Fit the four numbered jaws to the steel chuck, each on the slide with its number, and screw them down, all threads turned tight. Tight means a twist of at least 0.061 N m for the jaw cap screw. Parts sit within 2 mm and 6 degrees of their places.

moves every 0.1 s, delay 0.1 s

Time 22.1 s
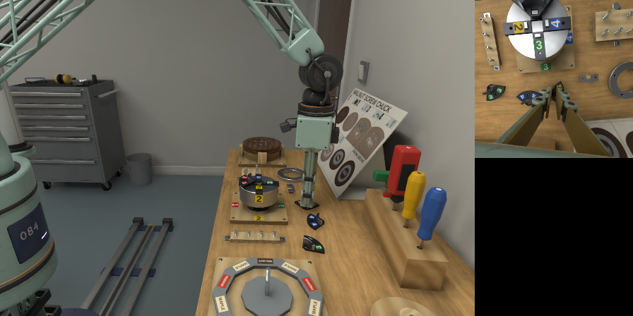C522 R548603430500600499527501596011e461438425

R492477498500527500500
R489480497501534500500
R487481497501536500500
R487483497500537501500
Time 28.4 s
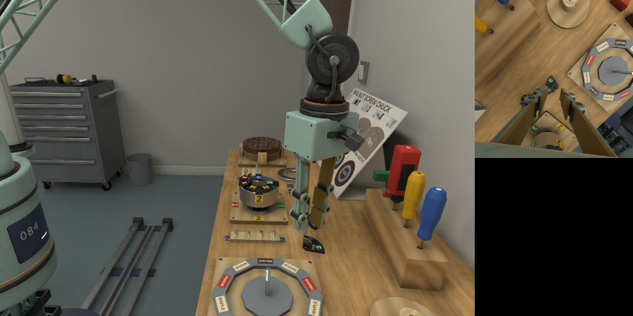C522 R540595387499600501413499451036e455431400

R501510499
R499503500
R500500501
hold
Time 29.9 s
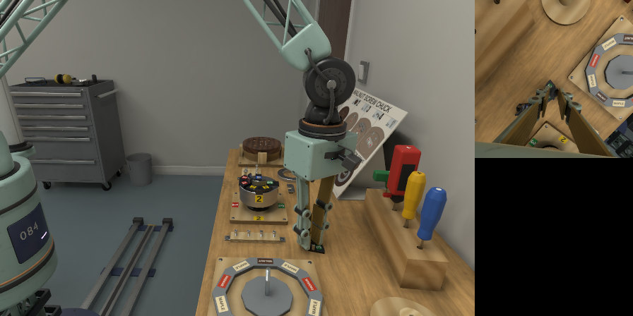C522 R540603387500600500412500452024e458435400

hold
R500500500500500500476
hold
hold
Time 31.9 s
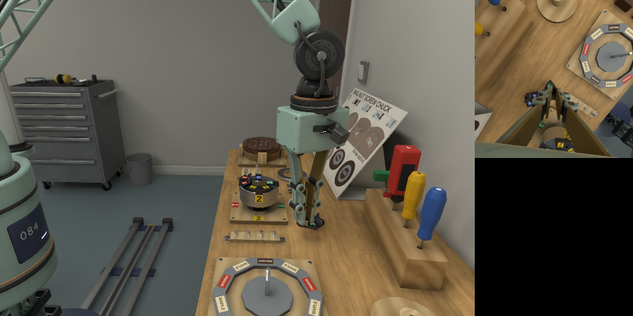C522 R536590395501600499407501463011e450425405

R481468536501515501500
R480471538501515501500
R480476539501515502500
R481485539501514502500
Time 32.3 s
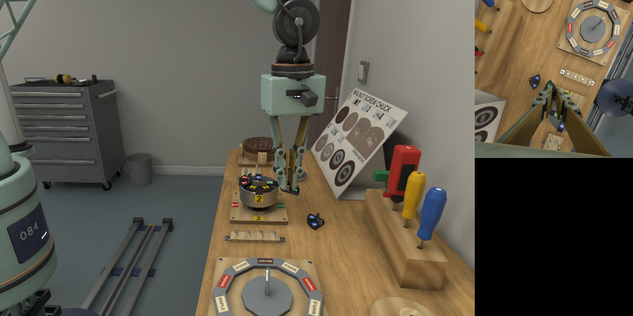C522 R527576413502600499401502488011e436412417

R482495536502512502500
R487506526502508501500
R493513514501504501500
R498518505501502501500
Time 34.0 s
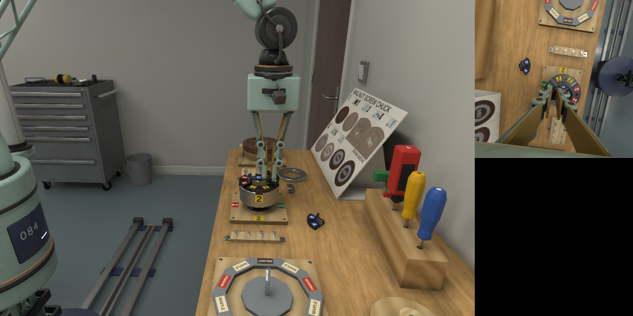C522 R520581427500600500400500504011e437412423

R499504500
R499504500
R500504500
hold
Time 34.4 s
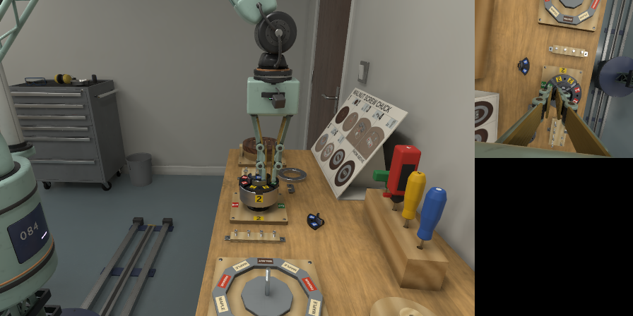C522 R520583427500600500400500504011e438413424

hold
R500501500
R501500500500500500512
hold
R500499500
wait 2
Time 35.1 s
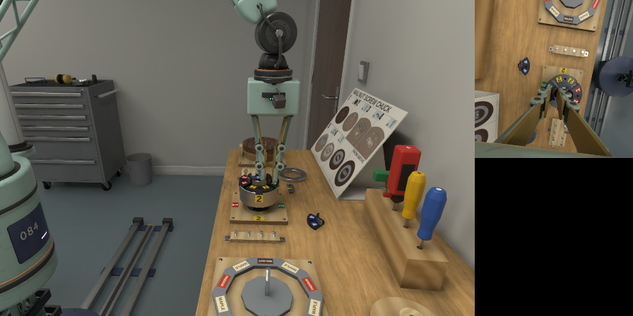C522 R520583427500600500400500504023e438413423

hold
hold
hold
R500490500
R501481499500497500513
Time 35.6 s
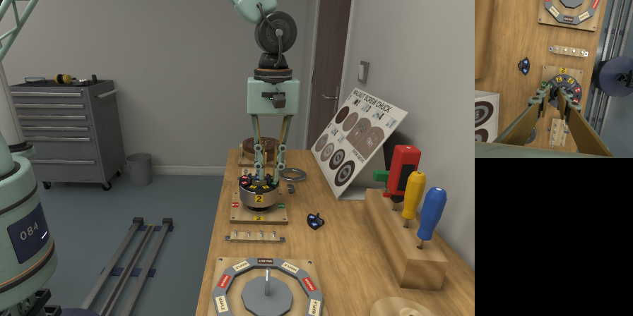C522 R520581427500600500400500504023e437412423

R506480497500485500500
R512488494500473500500
R515496493500466501500
R515500492500463500500
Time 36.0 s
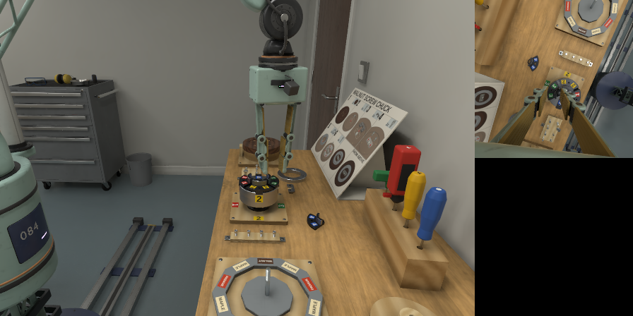C522 R524575425500600500405500470036e437412422

R516503492500462500500
R514505492500462500500
R514507493500463499500
R513507494500463499500
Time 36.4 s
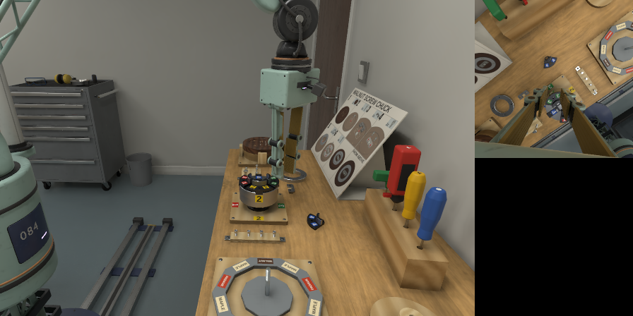C522 R530577422499600500431500427036e440415421

R513508494500462499500
R513510494500462499500
R513511493500463499500
R512510493499463499500
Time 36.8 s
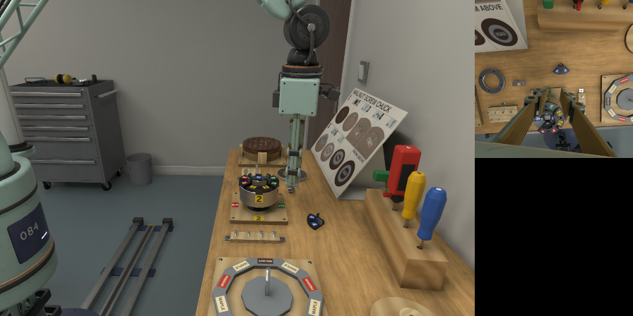C522 R536581419500600501488500401036e446420418

R512511493499463499500
R512510494500463499500
R512510494500463499500
R513511494500462500500
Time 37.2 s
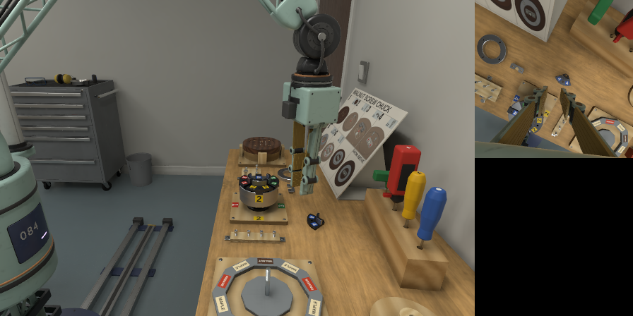C522 R542586416500600500544500410036e451425417

R512510494500462500500
R512510493500463499500
R512510494500463499500
R513510494500462499500
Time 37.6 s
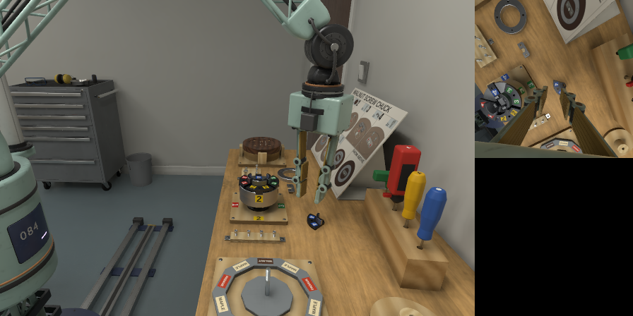C522 R546590414499600500582501442036e455430416

R513511494500463499500
R511512494500466499500
R507513496500478499500
R502515498500491499500
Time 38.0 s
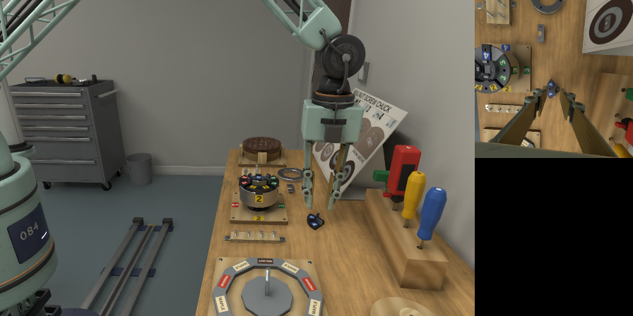C522 R551595411499600500600501493036e460437414

R501510499
R501503500499499499500
hold
hold
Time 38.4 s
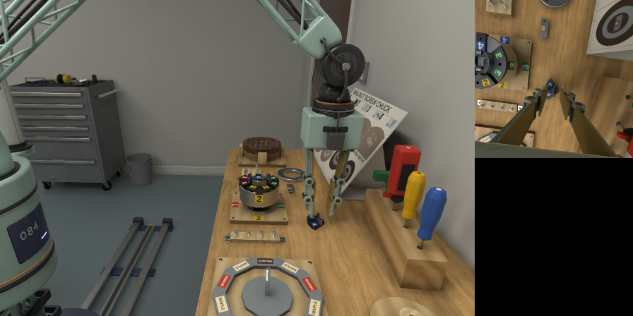C522 R552598411500600500600500496036e461438414

hold
hold
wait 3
R499506500500501500488
R499512500
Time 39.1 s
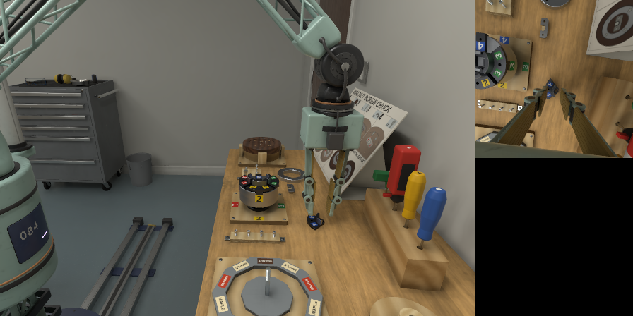C522 R551599411500600500600500495036e462438414

R500515500
R501512500
R500507500
hold
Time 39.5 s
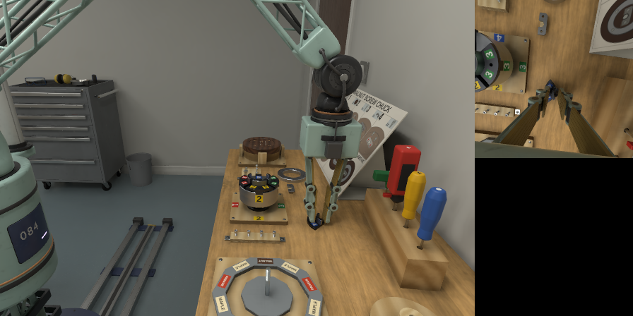C522 R552604411500600500600500495024e463440414

hold
R500500500501500499476
hold
R500499500500500500500
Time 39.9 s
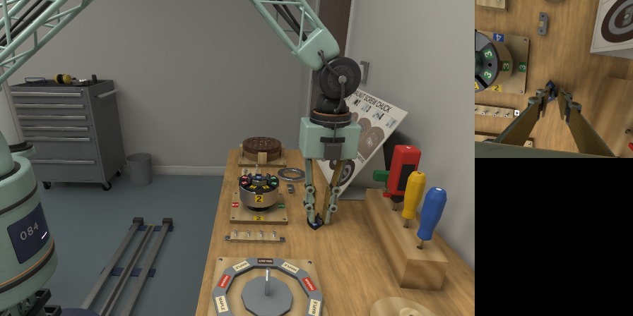C522 R551604411500600500600500495023e463440414

R501499500
hold
hold
R500500500
hold
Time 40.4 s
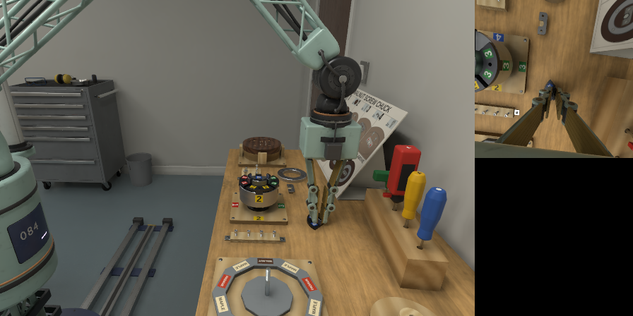C522 R552604411500600500600500495011e463440414

hold
R500490500
R498480501500502500500
R492472505500511500500
R486470509500520500500
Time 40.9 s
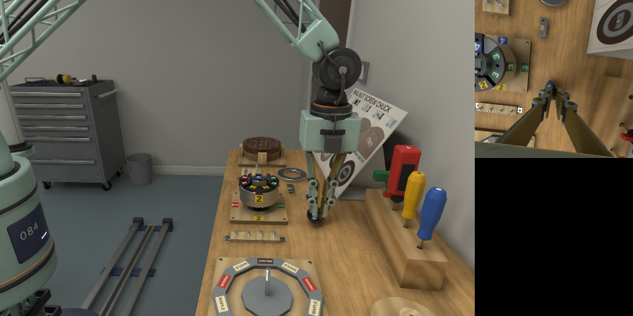C522 R550597412501600500599499488011e460435414

R480466512500528501500
R476464514500534501500
R475464515501536502500
R475465516501536502500
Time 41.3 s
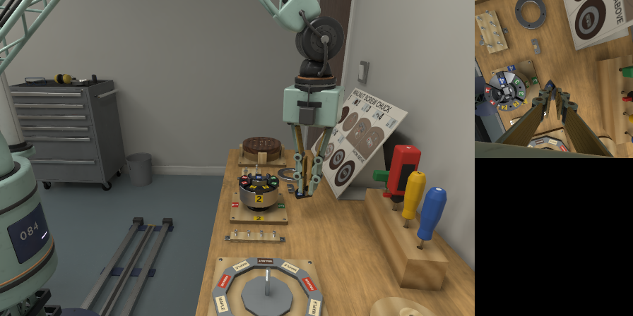C522 R542584417502600500586498449011e451425417

R473470516501536502500
R470477518501536502500
R467487520501536502500
R464496522500536502500
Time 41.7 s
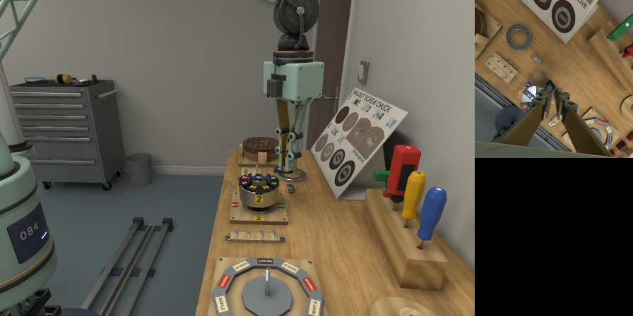C522 R530572424502600500547499412011e439413421

R465503522500534502500
R468505520501529502500
R479510513501519502500
R488515506501510502500
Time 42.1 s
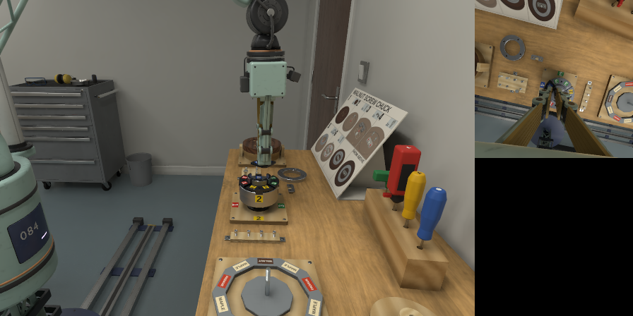C522 R515574433502600499500499400011e430407427

R495518502501504502500
R499516500
R501508500
hold
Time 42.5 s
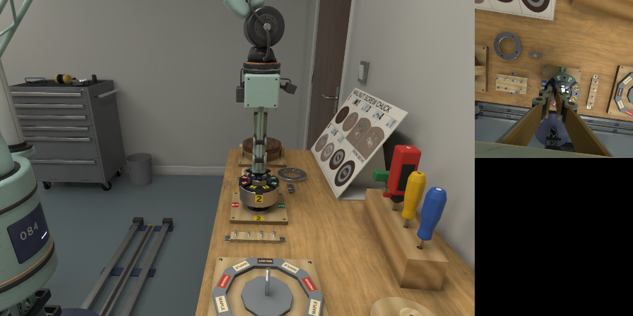C522 R514580434499600500496500400011e433409427

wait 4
R500500500
hold
hold
R500502500
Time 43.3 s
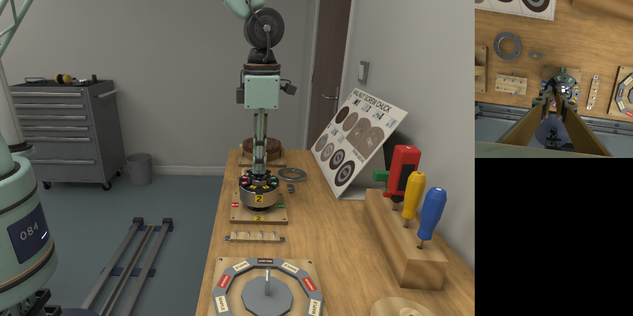C522 R514580434500600500496500400011e434409427

R500504501
R500505501
R500505500
R500504500
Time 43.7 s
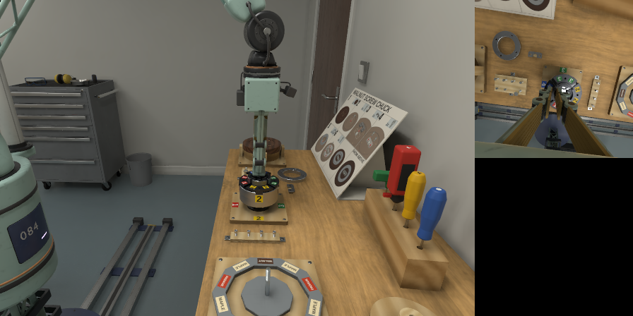C522 R514582434500600500496500400011e435410427

R500503500
R500501500
hold
hold
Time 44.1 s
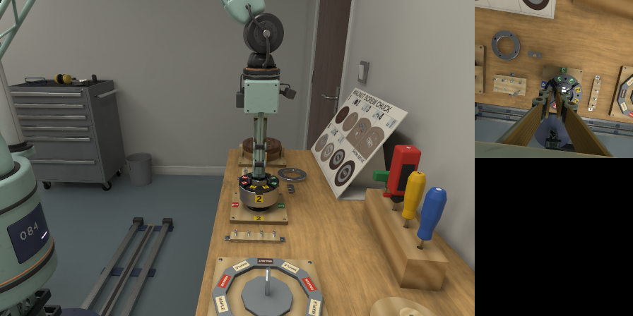C522 R514583434500600500496500400011e435411427

hold
R501500499500500500512
hold
R500499500
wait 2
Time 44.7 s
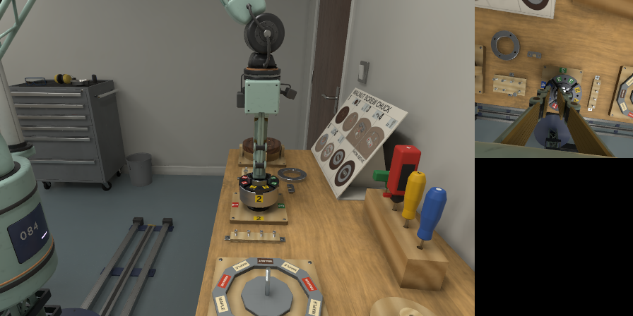C522 R514583434500600500496500400023e435411427

hold
hold
hold
R500490500
R500481498
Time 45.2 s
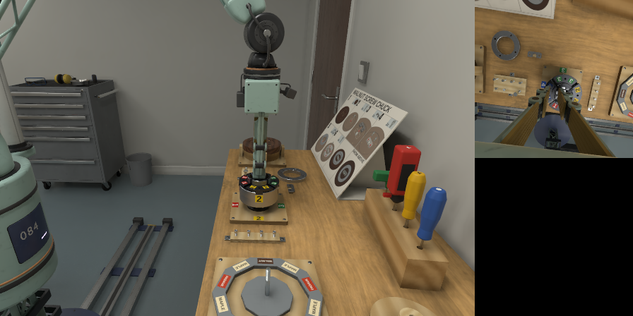C522 R514581434500600500496500400023e434410427

R502482489
R506491477500501500500
R509497463
R510500452500501500500
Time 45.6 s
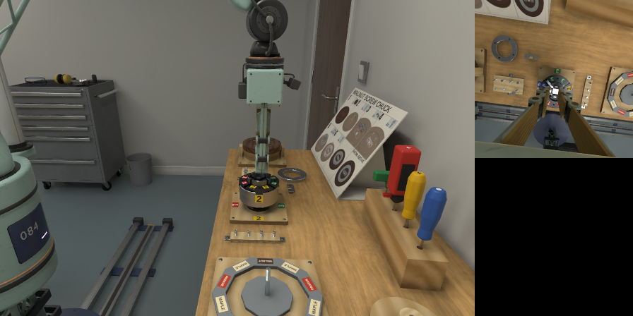C522 R516576425500600500495500400023e432408422

R513509449
R512517451500501500500
R510527456
R509534461498501499500
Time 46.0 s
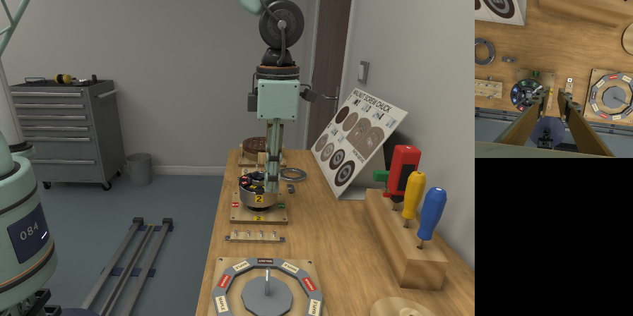C522 R521582403499600502494502400023e439414409

R508533470498501499500
R506528477
R503521487
R500517496
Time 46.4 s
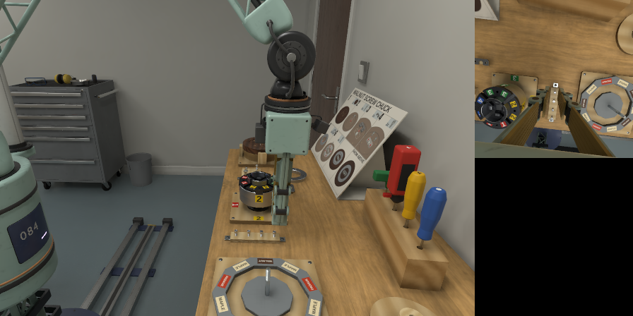C522 R523595393499600501493501400023e446422403

R500509500
hold
hold
hold
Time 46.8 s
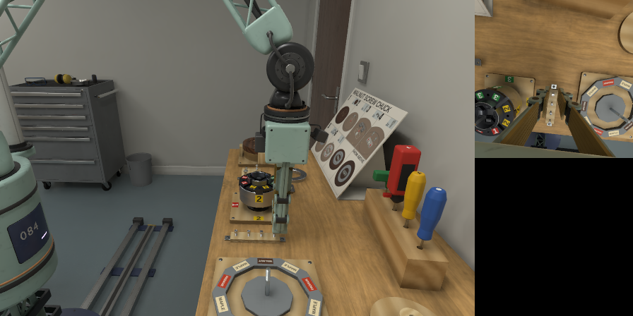C522 R523597393500600500493500400023e448423403

R500501500
hold
hold
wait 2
R501503500500501500495
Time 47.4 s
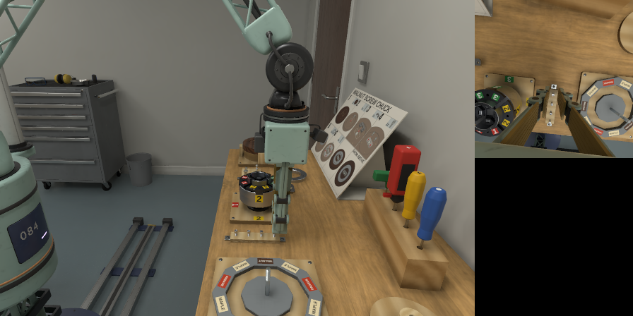C522 R523597393500600500493500400023e447423403

R501505501
R501508501500500500500
R500508500
R500507499
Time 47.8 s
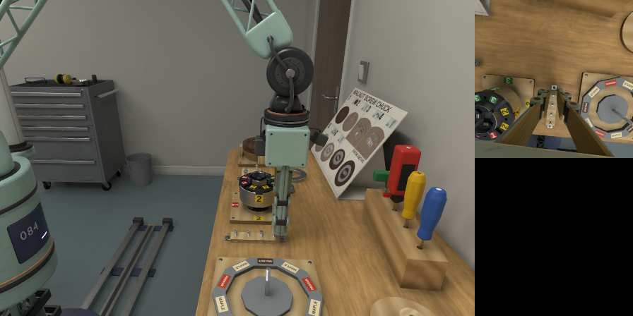C522 R524600393500600500493500400018e449424403

R500504500
R500502500
hold
R500500500500500500482
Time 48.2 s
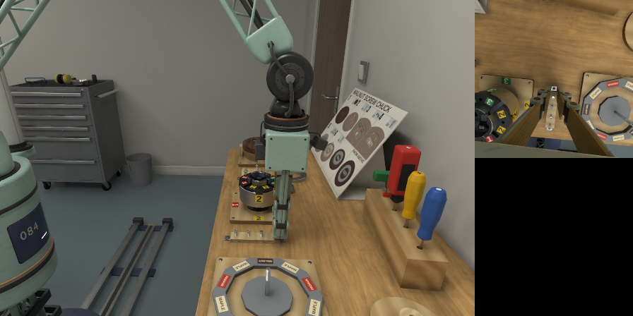C522 R524602393500600500493500400018e450425403

hold
hold
hold
hold
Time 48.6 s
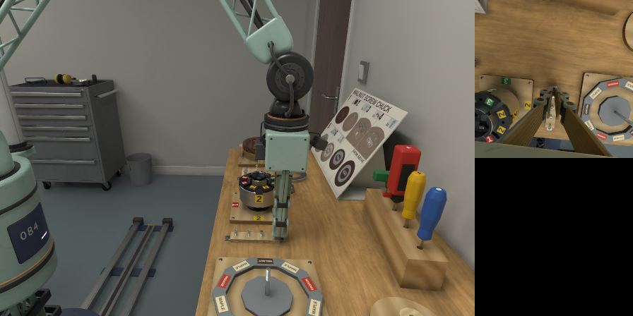C522 R524601393500600500493500400007e450425403

hold
R500491500
R499481500
R498475503500505500500
